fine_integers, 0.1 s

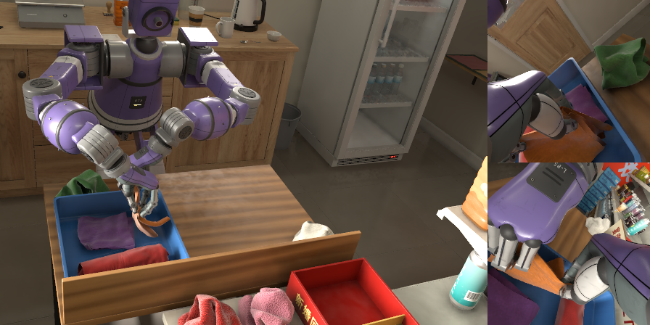R 638 -130 131, 7 1 -100, 1 100 1, 0, tips 14 35 125, 19 50 125, 5 49 125, -13 47 121. L 537 -123 110, 11 0 -99, 1 100 0, 0, tips 16 -41 123, 21 -57 125, 4 -56 125, -13 -51 122. Base. Camera 1634 -404 927, -75 41 -52, 39 91 16
63771,-13045,13061,183,30692,103,0,1386,3485,12466,1902,4983,12536,471,4900,12502,-1254,4704,12132,53746,-12312,11032,121,30355,19,0,1557,-4140,12313,2112,-5688,12532,399,-5552,12486,-1299,-5135,12213,0,0,0

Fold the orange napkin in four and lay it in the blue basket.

63721,-14748,12262,184,30609,146,0,1654,5446,11794,1987,3787,12087,473,4454,12302,-1254,4698,12133,53742,-13880,10332,133,30377,151,0,1646,-5464,11802,2046,-4706,12149,425,-5137,12301,-1295,-5108,12204,-2,8,1
